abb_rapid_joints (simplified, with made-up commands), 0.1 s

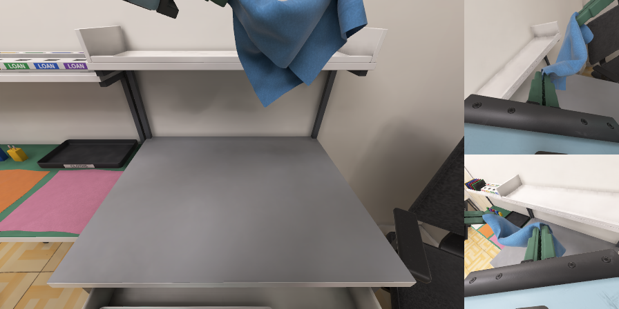R joints 134 43 -43 103 82 -75 23, 567 -156 585, 71 61 -35, 65 -76 -1, 3. L joints 145 35 -66 105 76 -55 1, 563 18 569, 66 -69 -28, -70 -44 -57, 2. Torso joints 268. Base. Head 0 36. Camera 243 0 543, 81 0 -59, 0 -100 0
T_ROB_R: MoveAbsJ [133.9,42.9,-43.2,103.0,82.4,-74.9,22.9], v10, fine, tool0;
T_ROB_R: g_MoveTo 2.7;
T_ROB_L: MoveAbsJ [145.2,34.8,-66.2,104.8,76.3,-55.1,1.4], v10, fine, tool0;
T_ROB_L: g_MoveTo 1.9;
Set_torso [267.6];
Set_base [0.0,0.0,0.0];
Set_head [-0.1,35.9];

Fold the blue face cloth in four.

T_ROB_R: MoveAbsJ [131.0,44.2,-42.7,105.8,82.3,-72.6,22.7], v150, fine, tool0;
T_ROB_R: g_MoveTo 4.6;
T_ROB_L: MoveAbsJ [149.1,34.1,-68.1,102.9,78.6,-58.3,-4.5], v200, fine, tool0;
T_ROB_L: g_MoveTo 0.0;
Set_head [-0.1,36.1];
